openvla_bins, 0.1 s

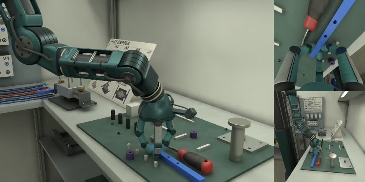R 50 159 715, 0 97 26, -84 14 -52, 16, tips 0 -22 154, 12 7 150, -12 7 151. Base. Camera 361, 0 -97 -26

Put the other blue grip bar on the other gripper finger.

128 125 127 128 128 128 2 128 128 128 128 128 128 128 128 128 128 128 128
